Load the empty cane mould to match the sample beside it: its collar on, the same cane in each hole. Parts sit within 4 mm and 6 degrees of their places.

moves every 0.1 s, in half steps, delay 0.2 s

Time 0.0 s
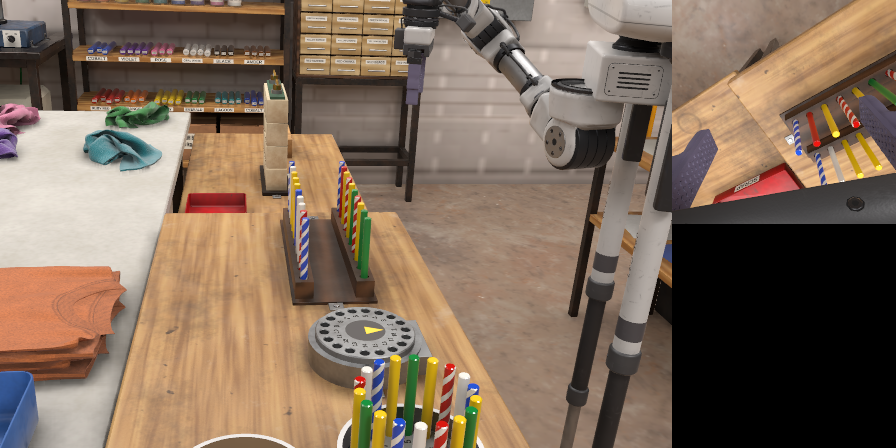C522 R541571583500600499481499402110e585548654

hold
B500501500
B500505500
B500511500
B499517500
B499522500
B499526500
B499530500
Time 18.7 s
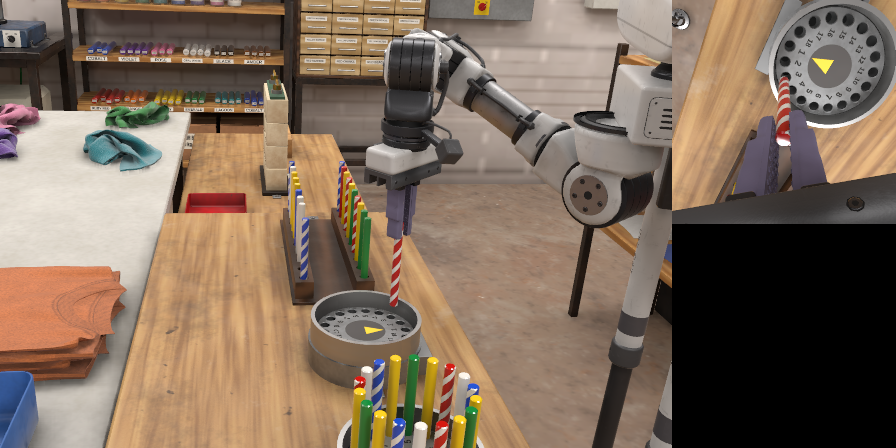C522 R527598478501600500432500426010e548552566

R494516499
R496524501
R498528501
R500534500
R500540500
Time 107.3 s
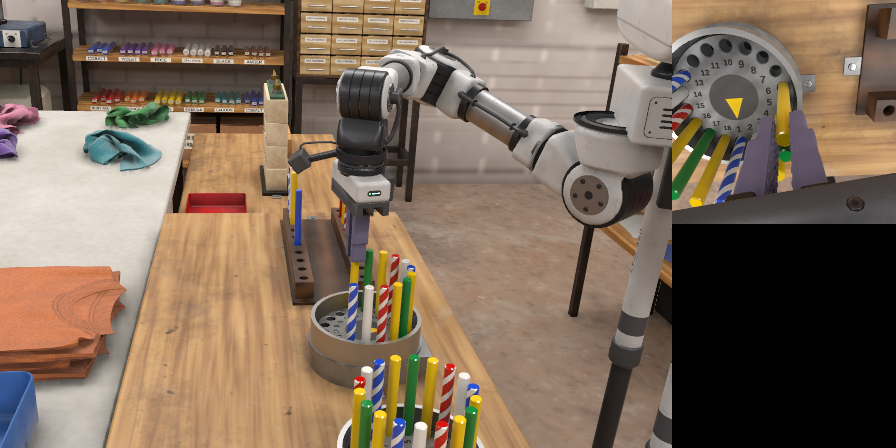C522 R513610481500600500469500595010e545558566

hold
R498500501500500500512
hold
hold
hold
hold
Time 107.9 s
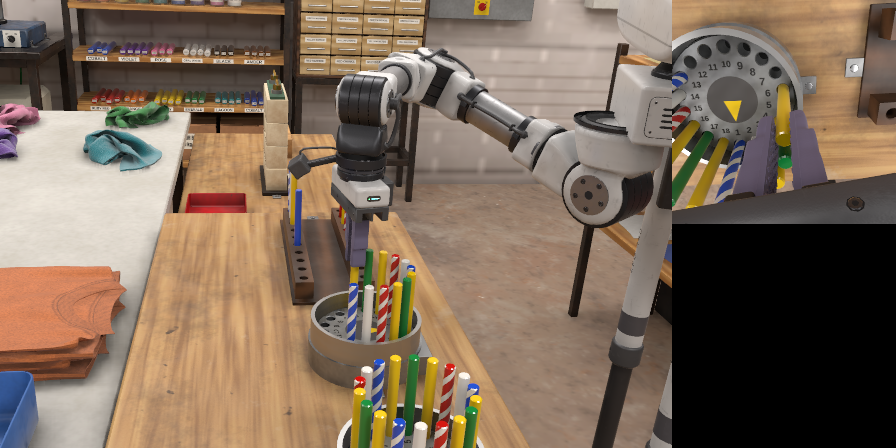C522 R513611482500600500469500595022e545559566

hold
R500486500
R500458500
R497440512
R491440534500496500500
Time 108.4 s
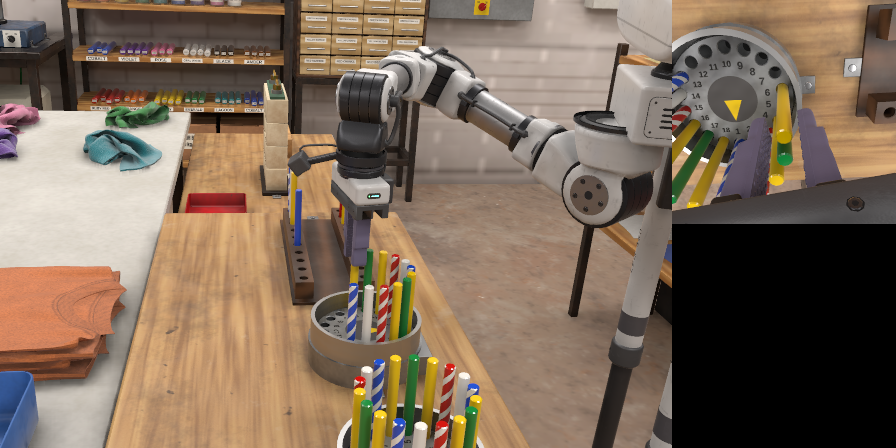C522 R513607482500600500469500595022e545557566

R484450562500494500500
R477458585500492500500
R472466602502492499500e545516549
R471472607502492499500e541522544
R471480607502490499500e546512541
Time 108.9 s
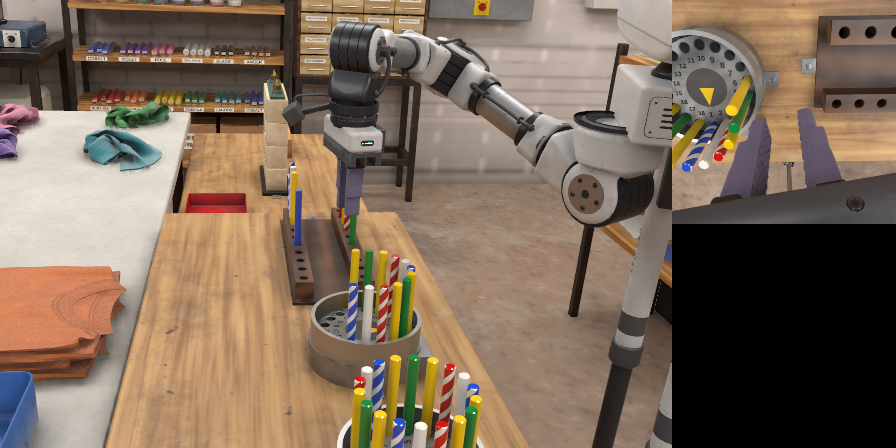C522 R508594499499600500464500593022e554556574

R469484609500490500500e555488533
R469486609500492500500e552488529
R471490607500492500500
R471496607502490499500
R469500609502490499500e536490515
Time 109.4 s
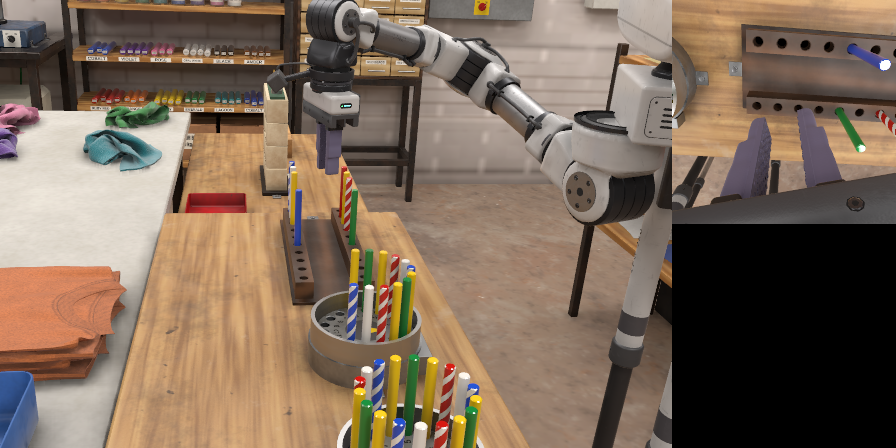C522 R499590531500600499456500590022e567557583

R469502609500490500500e533484510
R471504607501492502500e521502511
R471510607501492502500
R468514607500490500500
R471518607500490500500
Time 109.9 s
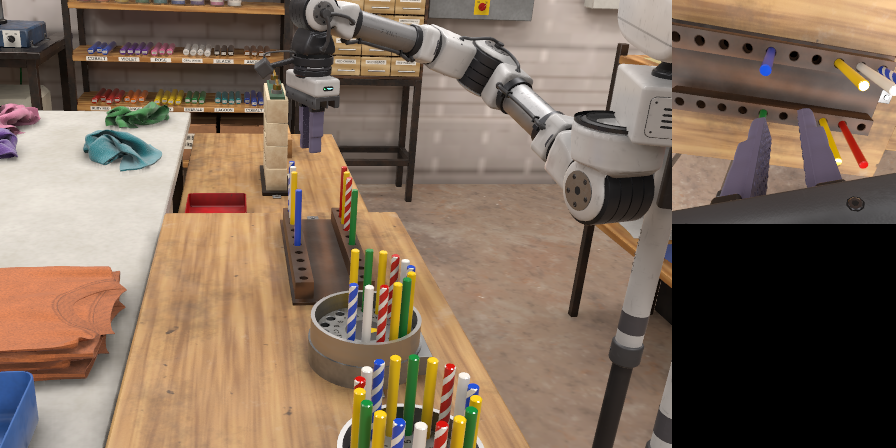C522 R491591557500600500449500586022e573558587

R471524607503492500500
R472532599503492500500e493512500
R474540582500490500500e495500496
R482548556500490500500
R491556527501492502500
